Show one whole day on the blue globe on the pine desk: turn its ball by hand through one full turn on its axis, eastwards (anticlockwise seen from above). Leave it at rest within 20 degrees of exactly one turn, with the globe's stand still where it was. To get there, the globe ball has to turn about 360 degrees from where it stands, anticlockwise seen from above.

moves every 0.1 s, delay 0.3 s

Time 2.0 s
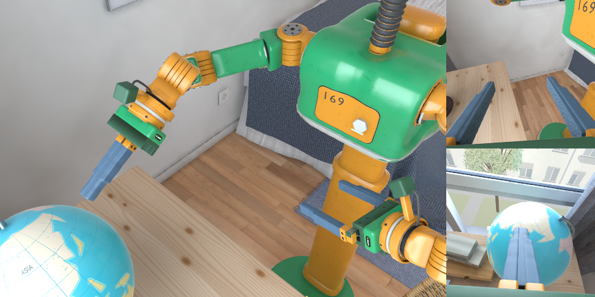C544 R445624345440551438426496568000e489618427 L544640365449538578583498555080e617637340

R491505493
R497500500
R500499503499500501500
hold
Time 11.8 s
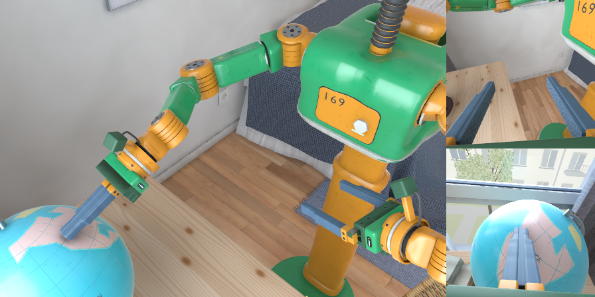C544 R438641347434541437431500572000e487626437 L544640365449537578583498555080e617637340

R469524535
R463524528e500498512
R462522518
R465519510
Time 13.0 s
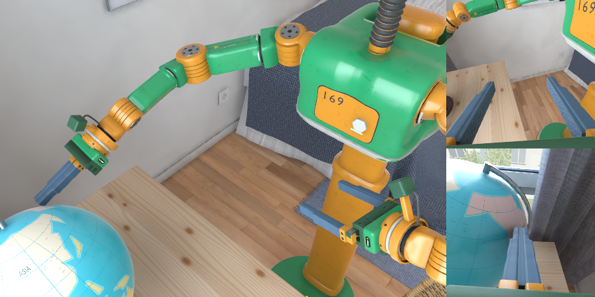C544 R412656374434541437431500572000e485625451 L544640365449537578583498555080e617637340

R502500500
hold
R506495504
R512487511
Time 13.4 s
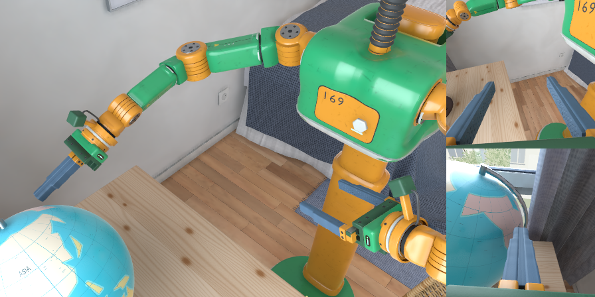C544 R411656376434541437431500573000e485625451 L544640365450538578583498555080e617637340

R520477517500500500540
R528468521500500500540
R535463521500500500540
R538463519500499500540
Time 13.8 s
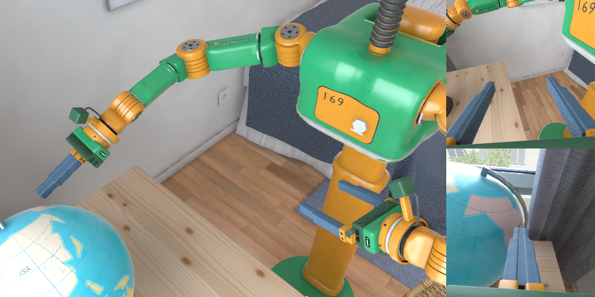C544 R414653378434541438431500573000e485624459 L544640365450537578583498555080e617637340

R536467515499499500530
R530474510
R520483506
R509492502
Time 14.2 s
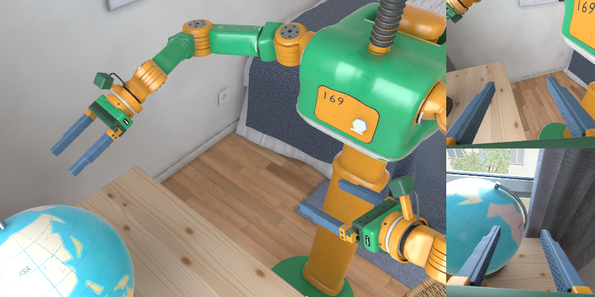C544 R428638387434541438431500573080e489618472 L544640365450537578583498555080e617637340

hold
R501500500500500500500
hold
hold
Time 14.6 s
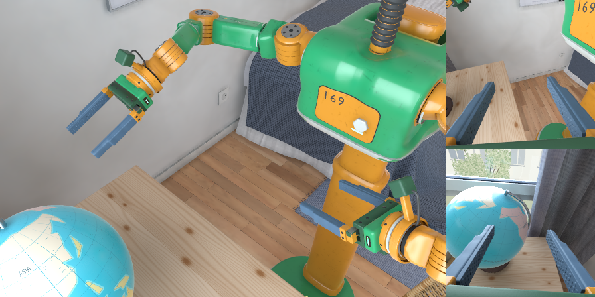C544 R435632389434541437431500573080e490617475 L544640365450537578583498555080e617637340

hold
hold
hold
hold
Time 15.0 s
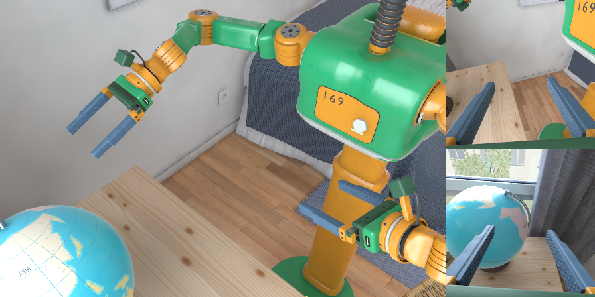C544 R435632389434541437431500573080e490617475 L544640365449538578583498555080e617637340

hold
hold
hold
hold
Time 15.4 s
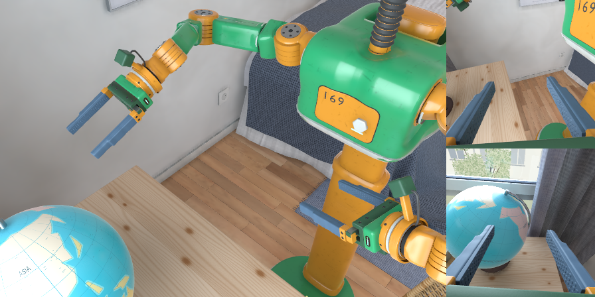C544 R435632389434541437431500573080e490617475 L544640365449538578583498555080e617637340

hold
hold
hold
hold
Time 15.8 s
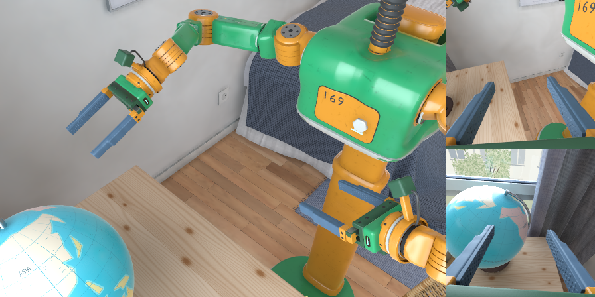C544 R435632389434541437431500573080e490617475 L544640365449538578583498555080e617637340

done
